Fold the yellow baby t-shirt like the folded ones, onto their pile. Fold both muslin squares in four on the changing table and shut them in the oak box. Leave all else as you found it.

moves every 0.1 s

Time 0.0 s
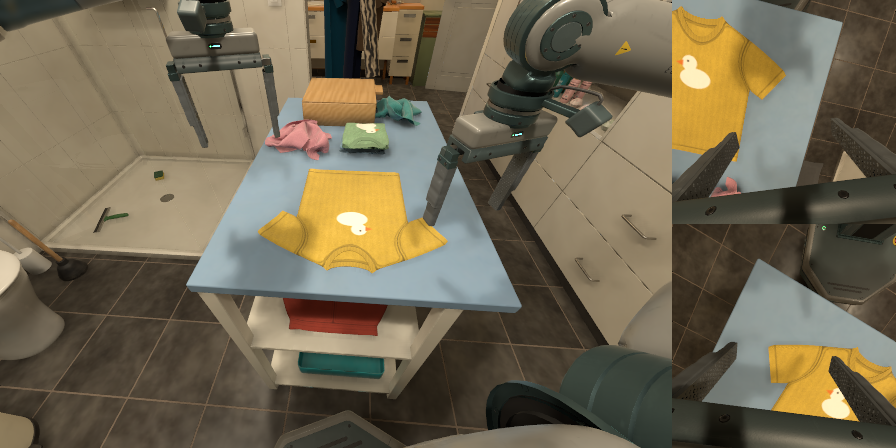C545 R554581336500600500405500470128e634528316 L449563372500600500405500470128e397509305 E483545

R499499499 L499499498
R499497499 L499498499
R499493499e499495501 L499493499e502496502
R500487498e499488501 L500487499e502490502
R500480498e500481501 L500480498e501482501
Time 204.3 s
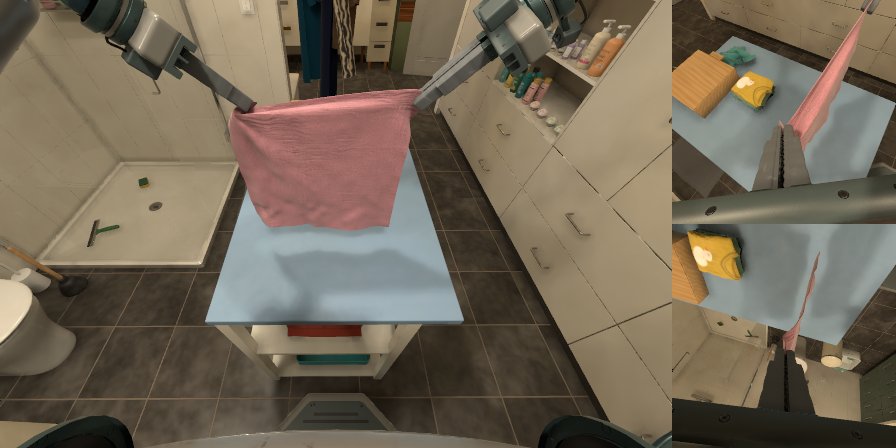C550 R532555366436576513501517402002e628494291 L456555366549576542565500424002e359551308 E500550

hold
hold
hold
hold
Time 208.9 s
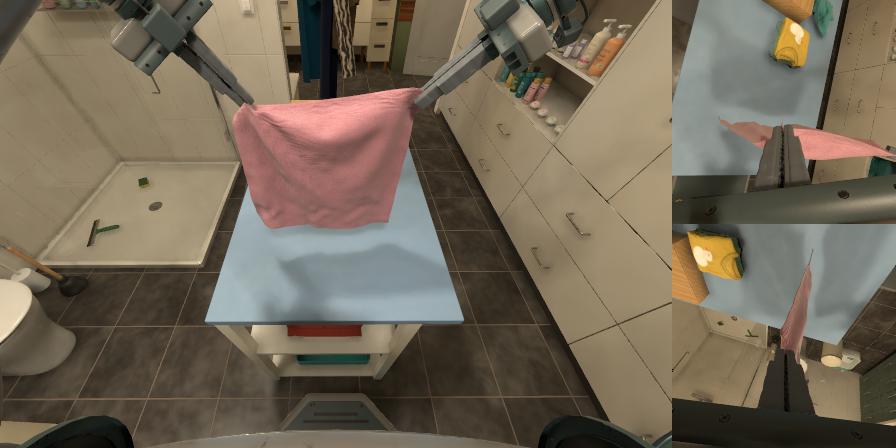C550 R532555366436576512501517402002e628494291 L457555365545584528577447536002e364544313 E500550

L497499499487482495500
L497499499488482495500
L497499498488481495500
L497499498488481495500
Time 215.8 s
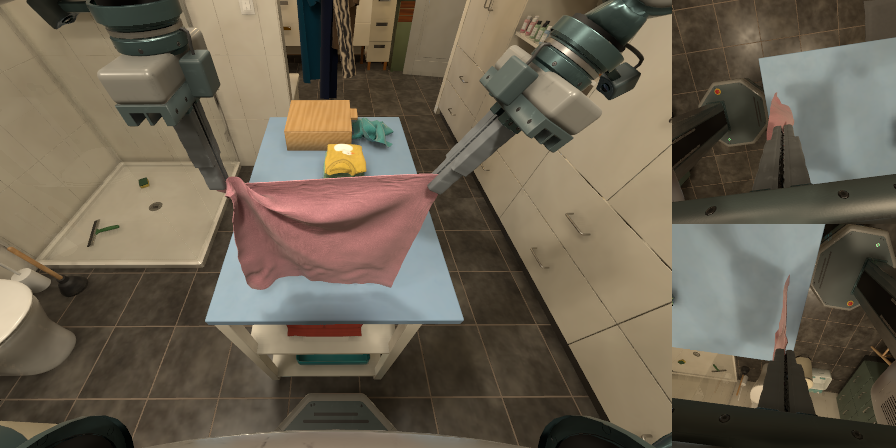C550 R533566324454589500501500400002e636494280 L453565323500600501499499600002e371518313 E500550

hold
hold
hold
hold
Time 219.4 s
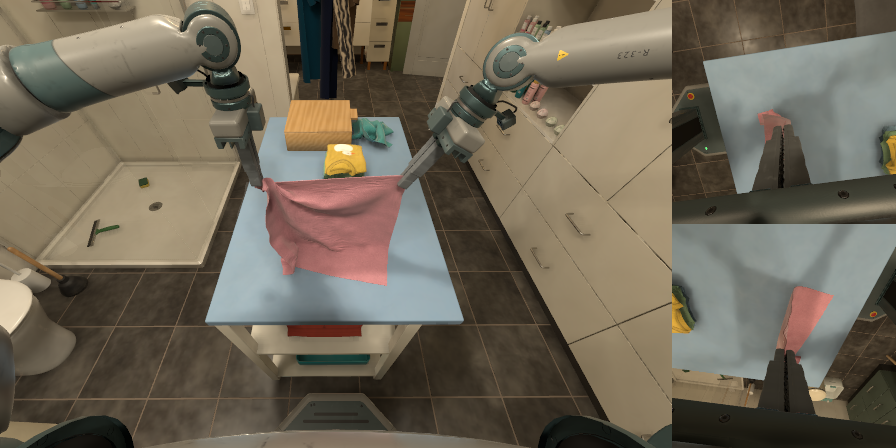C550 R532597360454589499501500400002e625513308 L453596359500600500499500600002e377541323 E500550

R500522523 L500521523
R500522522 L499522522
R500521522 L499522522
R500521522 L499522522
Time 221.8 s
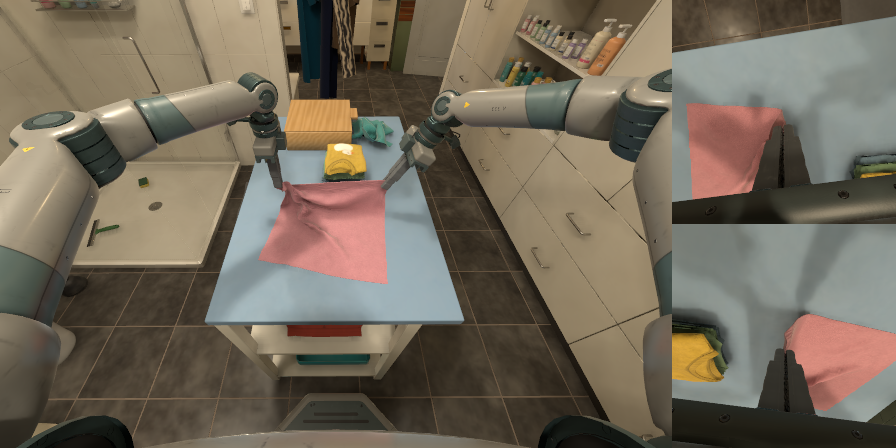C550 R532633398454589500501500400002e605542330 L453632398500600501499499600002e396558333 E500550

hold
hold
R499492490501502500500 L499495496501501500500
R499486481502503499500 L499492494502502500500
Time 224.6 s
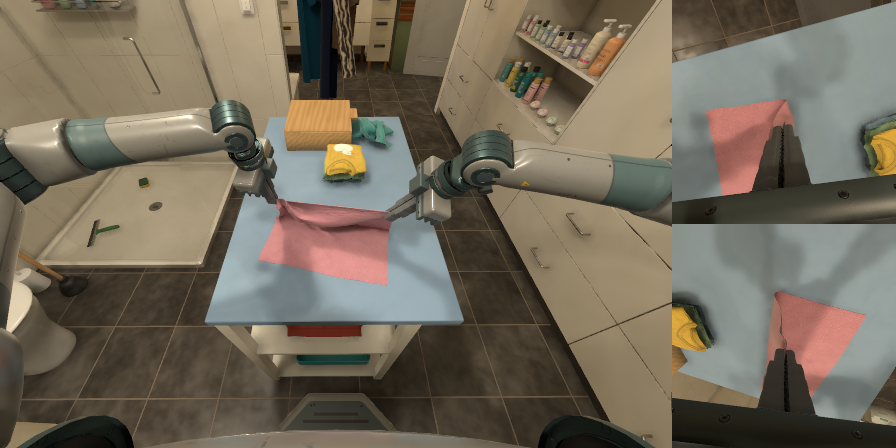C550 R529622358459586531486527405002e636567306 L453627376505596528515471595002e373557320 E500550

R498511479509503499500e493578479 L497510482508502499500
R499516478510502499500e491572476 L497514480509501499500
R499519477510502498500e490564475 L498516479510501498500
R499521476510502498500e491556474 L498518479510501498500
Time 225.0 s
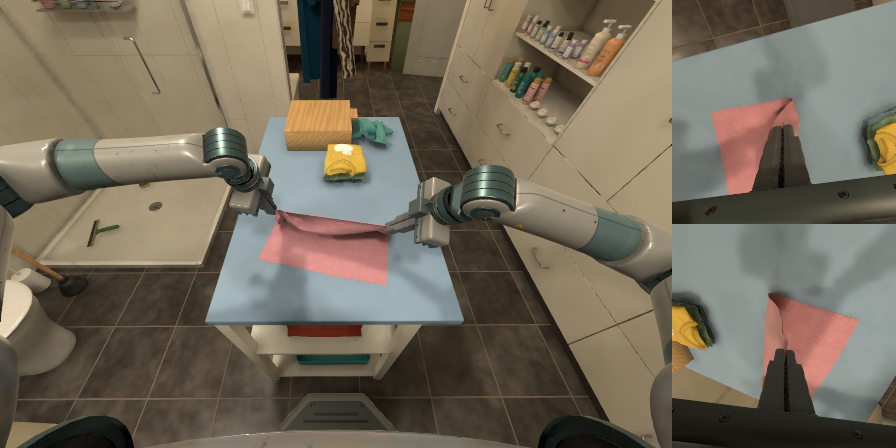C550 R529627351461583541484538409002e634592298 L452632370507593537516462591002e368561316 E500550

R498521476510502498500e491549473 L498518480510502498500
R498522477511502498500e492544471 L497519480510502499500
R498520481510501498500e493538473 L498519481510502498500
R499514487e495525480 L498515485509501498500
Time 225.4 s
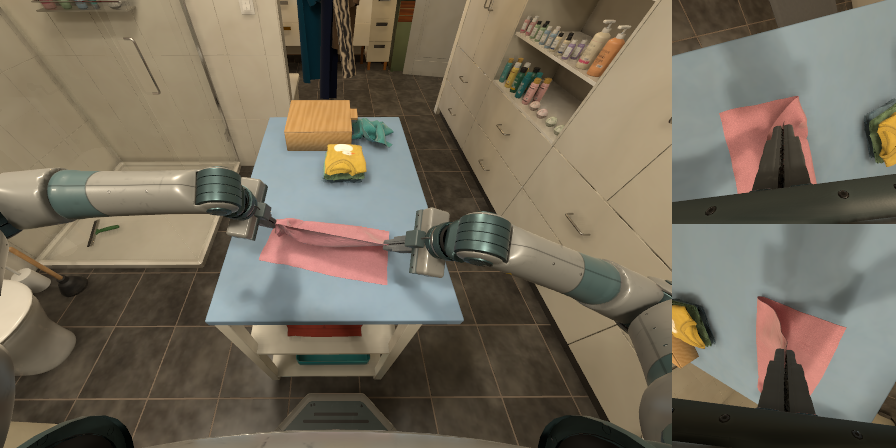C550 R528635344464578551483549414002e631608289 L452638364510587548517451586002e364568311 E500550

R500507493e498513490 L499510490
Re499503497 L499504496503500500500
hold
R500499499501500500500
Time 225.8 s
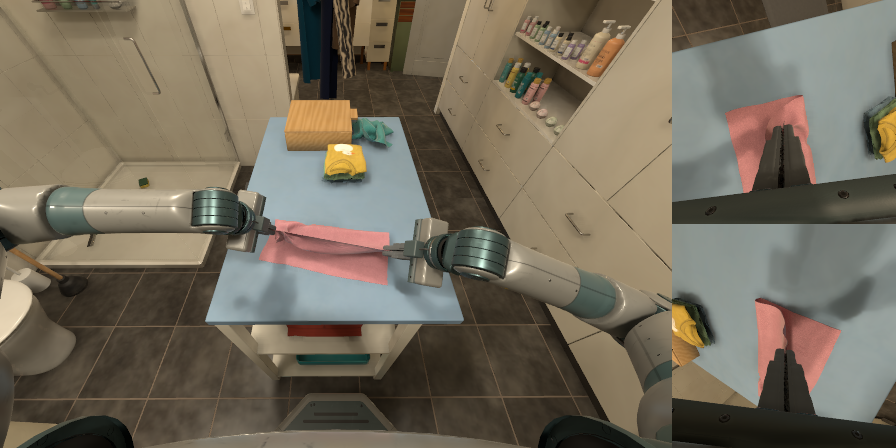C550 R528637342464577553483551415002e631611286 L452641362511585552517447583002e362571309 E500550

R500499499
hold
hold
hold
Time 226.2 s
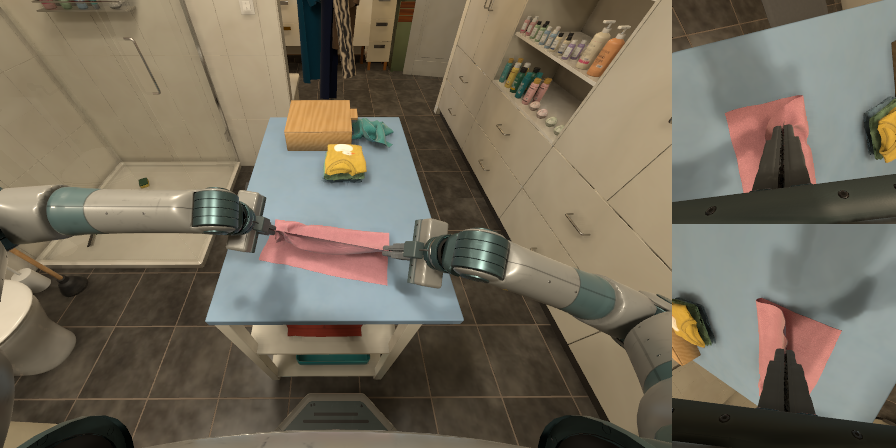C550 R528637342464576554483551416002e631611286 L452641362511585552517447583002e362571309 E500550

R501494508497500500500e498498507 L500494506497499501500
R502489517494499501500e493499511 L500488513494498501500
R503484524492498501500e489500515 L500483519492498502500
R503483526491498501500e487501517 L500482520491498502500
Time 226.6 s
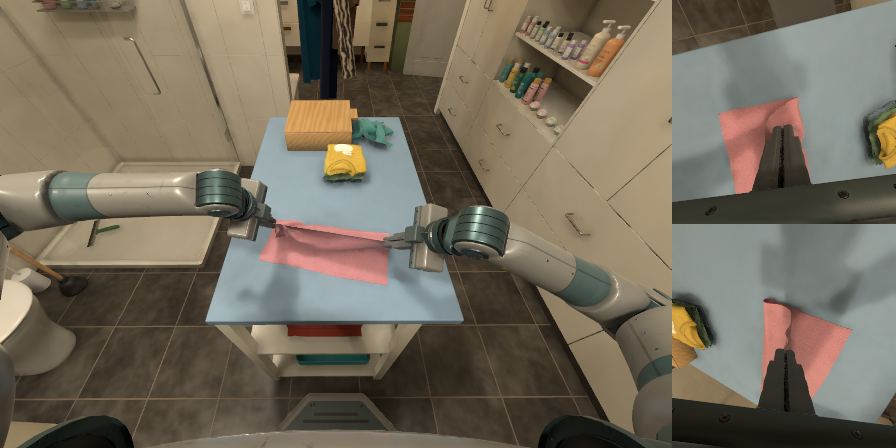C550 R529634348463580548484545412002e629611289 L452638366509588546516453587002e364568312 E500550

R503482525492498501500e488496520 L501482520491498502500
R502482525492498501500 L500481519491497502500
R502482525492498502500 L500481519491497501500
R502482525492498502500 L500481519492497502500
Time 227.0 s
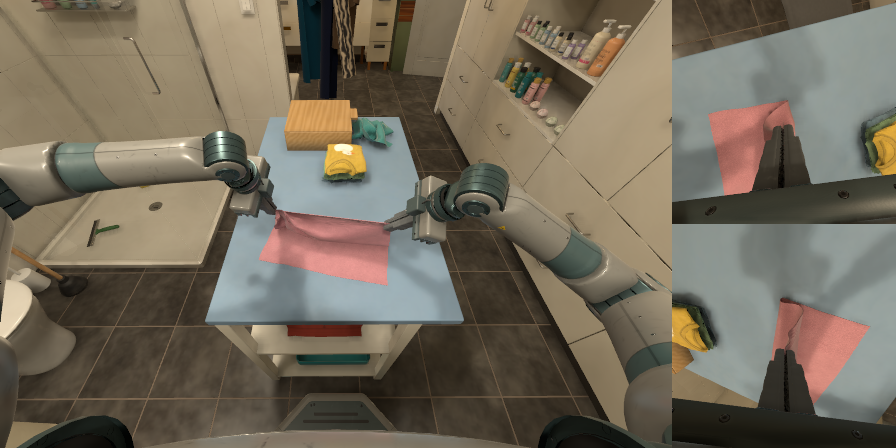C550 R529628357461583539486536408002e625608296 L452631373506593536514463592002e368561316 E500550

R502482525492499502500 L500482519491498502500
R502482525492499501500 L501481519491498502500
R502482526491499501500 L500481519491498501500
R502482526491498501500 L500482519492498501500
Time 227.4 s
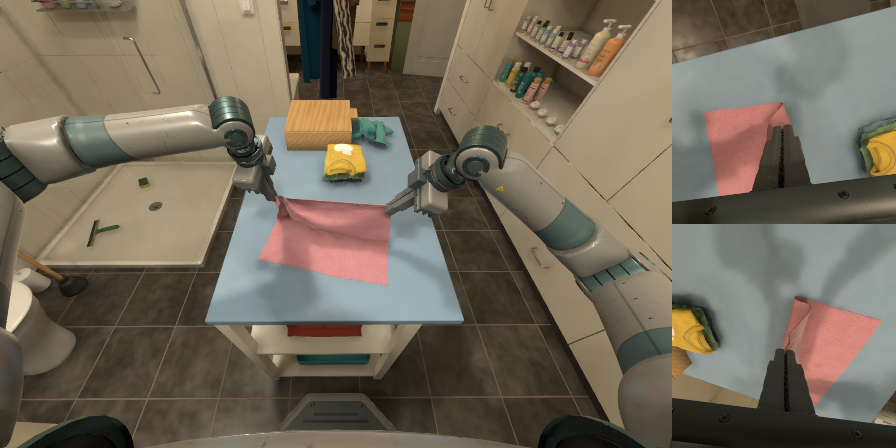C550 R530623366459586529487526404002e621603303 L452625380504596526513473596002e374556321 E500550

R502484525492498502500 L500484518492497502500
R503487525492498501500 L501487518492497502500
R503493525494498501500 L501492518493497502500
R503499526496498500500 L500499518495498501500
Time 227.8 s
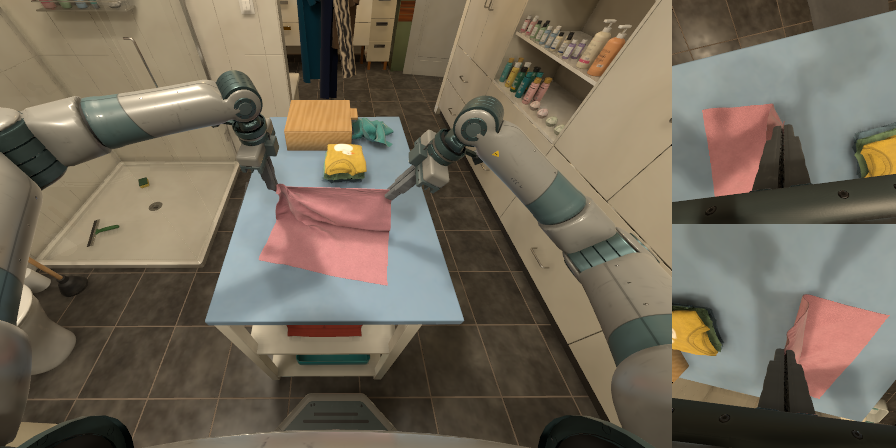C550 R531619375457588520489517402002e617598310 L452622386502599517510483598002e380553325 E500550

R502505526498498500500 L500505518497498501500
R502509527498498500500e491491512 L499509517498497500500
R502510527498498500500e491490512 L500511517498497500500
R503512527498498500500 L500511517498497500500
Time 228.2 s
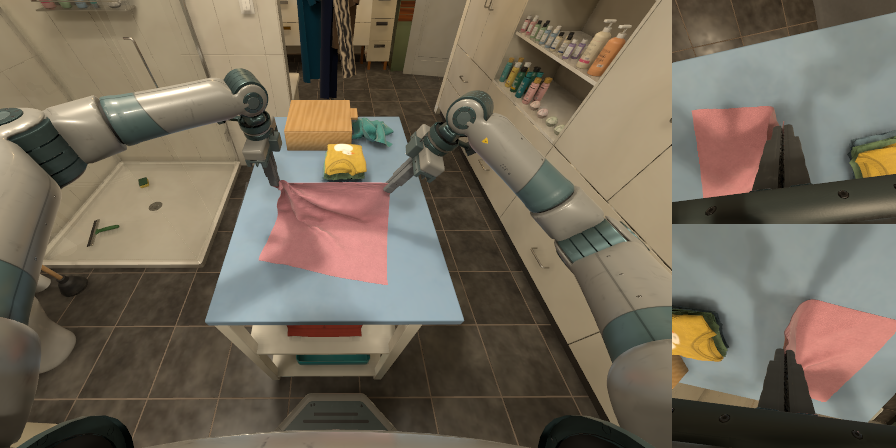C550 R531622384456588516492514401002e614596314 L452625392501599514507486599002e385555328 E500550

R503511527498498500500 L501511518498498501500
R503512527498498500500 L501511518498498501500
R503511527498498500500 L500511517498498501500
R503512527499498500500 L500511517498497500500
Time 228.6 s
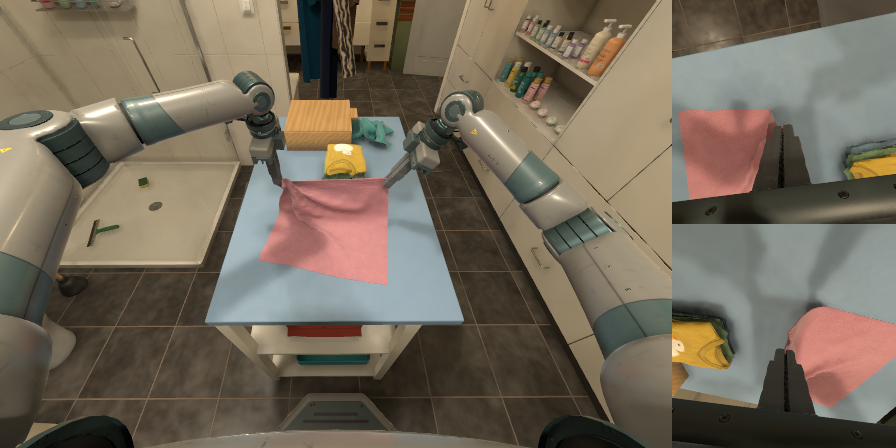C550 R532626394455589512495510401002e609594318 L453629399501599511505489599002e391557331 E500550

R502512527499498500500 L500511516499497500500
R502512527499498500500 L500511516499497500500
R502512527499498500500 L500511515499498501500
R502514527499498499500 L500510514499498501500
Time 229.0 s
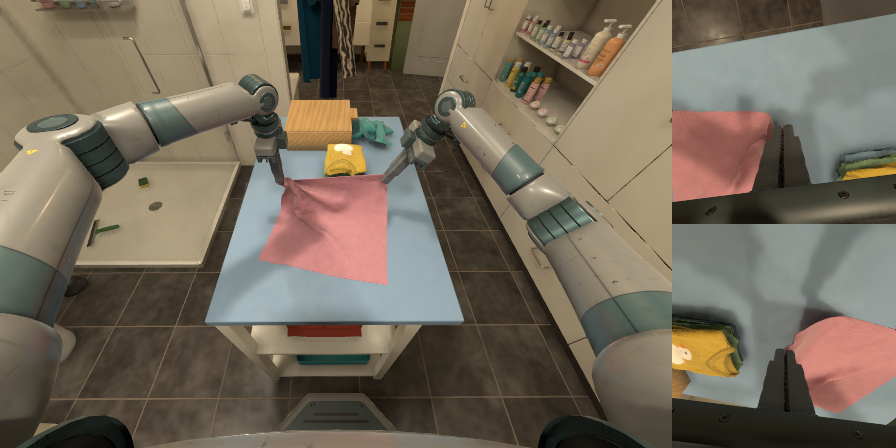C550 R533630402454589509497509400002e602592323 L453633404501600509503491600002e396559333 E500550

R502515527500498499500 L500510513500498501500
R503515527 L500510512501498500500e516504506
R502515526501498500500 L499511512501498500500
R502514525 L499510511500498500500
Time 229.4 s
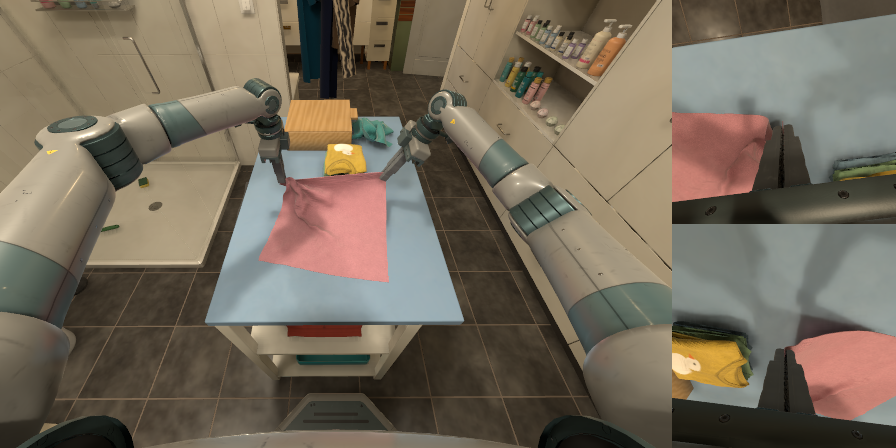C550 R533637413454589507500508400002e594590328 L453637409500600509500491600002e401561335 E500550

R502509518 L499506508
hold
R502500502501500499500
L499498498
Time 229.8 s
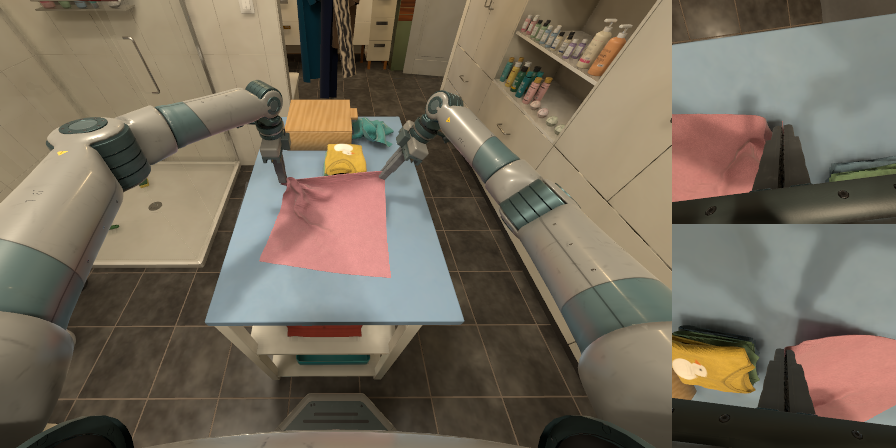C550 R533639416454589507500508400002e590588330 L453639411500600509499491600002e403562335 E500550

hold
hold
R500494490 L499496495501499504500
R500488481501501500500 L499492490501500507500
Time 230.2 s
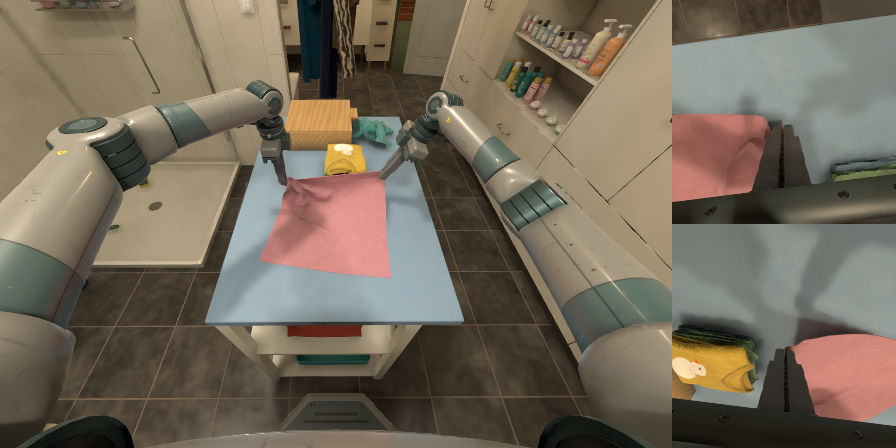C550 R533638416454589507501509400002e590588330 L453638411500600509499491600002e403562335 E500550

R501484473501502500500 L499489486502500509500
R501483471501502500500 L499487485501501509500
R501484471501502500500 L499488485501501509500
R500484472501502500500 L498488487501501510500
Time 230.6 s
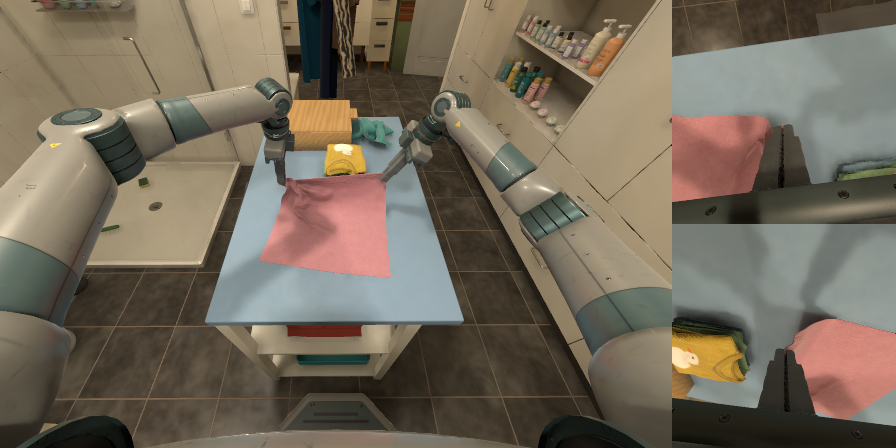C550 R533633407455589511498511401002e599591325 L453634406489599511501489599002e403558336 E500550

R500484472 L498490486501500510500
R500483472500502500500 L499489486501500510500
R500483471501502500500 L499488486501500510500
R500483471 L499488486502501510500
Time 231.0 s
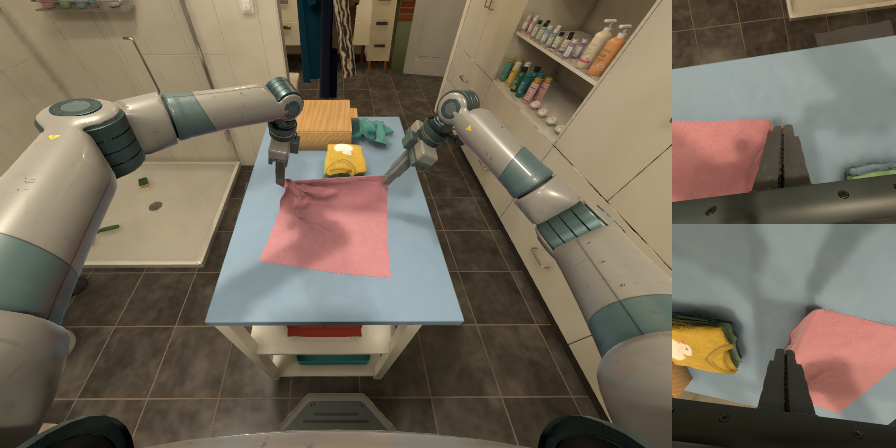C550 R533628398455589513496512401002e606593321 L453631402478597513503488599002e404555336 E500550

R500483471501502500500 L499488486502501510500
R500483471 L498488486501501510500
R500483471500502500500 L498488486501500510500
R500484471 L498489486501500510500
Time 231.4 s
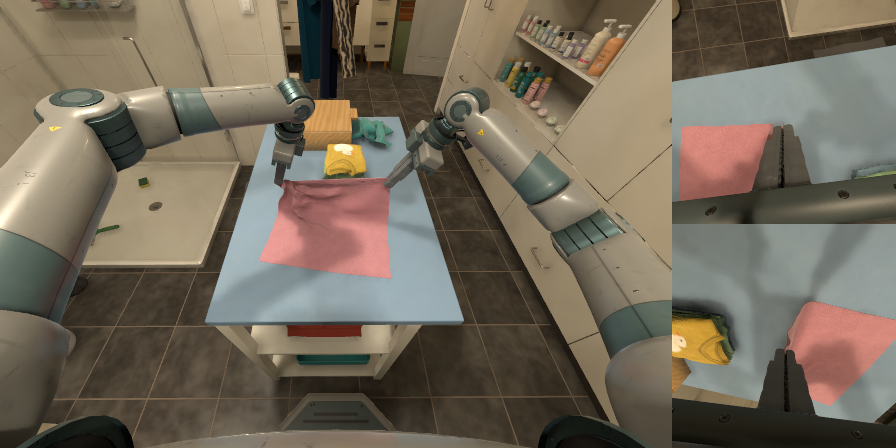C550 R532623389455588515494513401002e612593317 L453627398468594515506486599002e406552337 E500550

R500483471501502500500 L498489486501500510500
R500485472 L498490486502500510500e512491503
R500494473504502499500e512507487 L498497484504500508500
R500504475506501499500 L497505482506500506500
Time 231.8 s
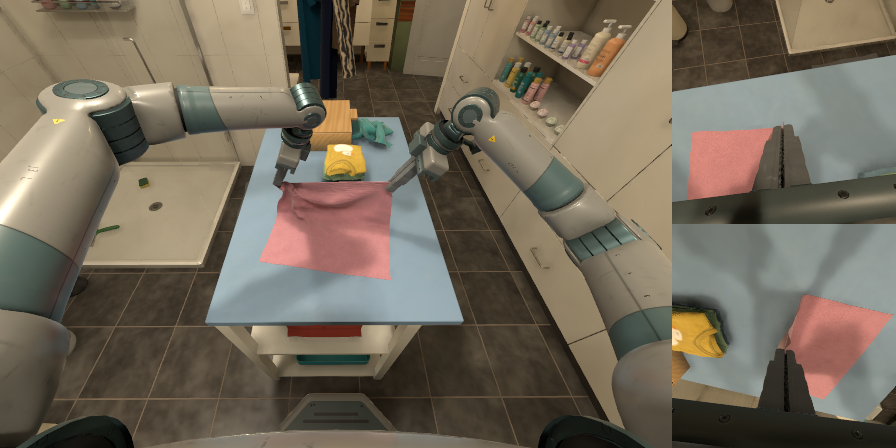C550 R532619380456588518492516402002e616594314 L453625393459589518508484598002e409549338 E500550

R500513476508502499500 L496513481508500505500
R499516477508501499500 L495515481509500505500
R499517477508502499500 L495515481509499505500
R499518478509501499500 L495516481509499505500
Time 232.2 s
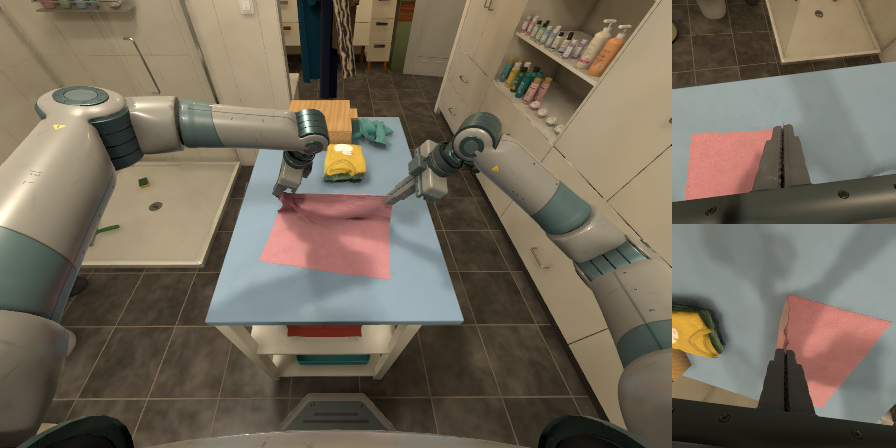C550 R531625373457586527490525404002e621599307 L453630387455585527509474596002e407551337 E500550

R499517478509502499500 L496515481509499504500
R500517478509501499500 L496516481510500504500
R499516477509502499500 L496515481510500504500
R499517477509501499500 L495515481510499505500e505512501
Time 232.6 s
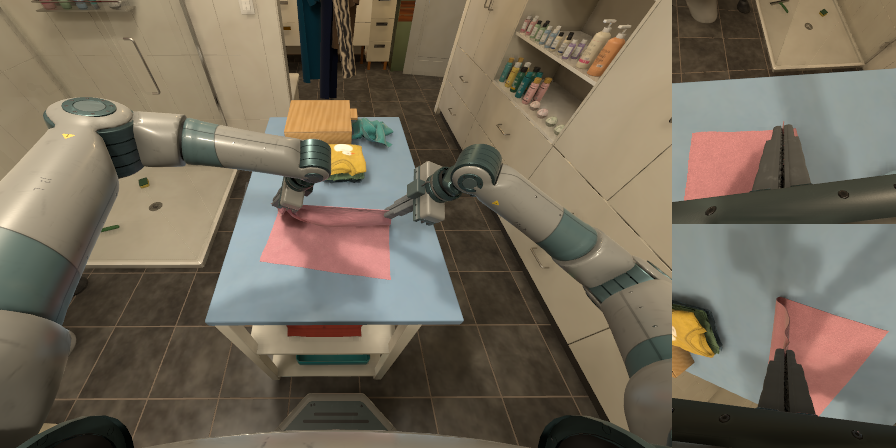C550 R531631367459583537489535407002e624605299 L452635381452580536510464593002e406555337 E500550

R499517477509502499500 L496515481509499505500e509511502
R499517477509501498500 L496515481509499505500e512506503
R499516477509501499500 L496515481509499503500e512501503
R499516477509501498500 L496515482509499501500e509503502
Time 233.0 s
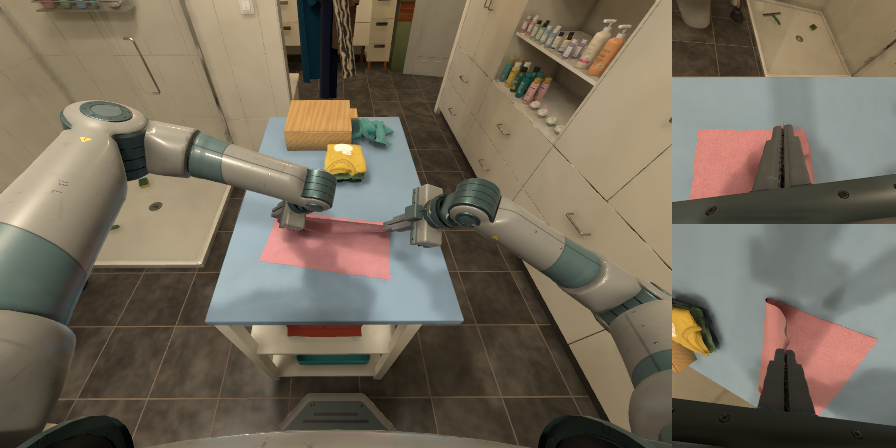C550 R530636361460580545488544411002e627610291 L452639376448574543512456589002e409557338 E500550

R499516478508501499500 L496514482508499500500e505506501
R499516478508500499500e502521472 L496514482508500500500
R499515478508500499500e498527467 L495515482508500500500
R499515477509500499500e493532462 L496515482508500500500
